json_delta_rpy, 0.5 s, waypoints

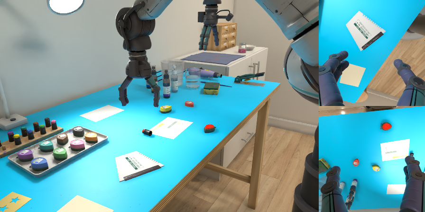R 379 -146 259, 0 0 -100, 0 100 0, 83, tips 0 -50 96, 8 49 97, -8 49 97. L 383 194 176, 0 0 -100, -93 -37 0, 61, tips 0 36 97, 8 -36 96, -8 -36 96. Camera 12 618 377, 56 -75 -36, -81 -59 -3

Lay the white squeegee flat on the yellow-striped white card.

{"right": {"position": {"x": -0.3, "y": 0.1, "z": 0.3}}, "left": {"position": {"x": 18.7, "y": -3.5, "z": -37.2}, "rotation": {"roll": -0.3, "pitch": -0.4, "yaw": -36.9}, "grip": 0.79, "thumb": {"thumb_x": 0.0, "thumb_y": 3.0, "thumb_z": -3.2}, "index": {"index_x": 0.0, "index_y": -2.7, "index_z": -2.1}, "middle": {"middle_x": 0.0, "middle_y": -2.7, "middle_z": -2.1}}}
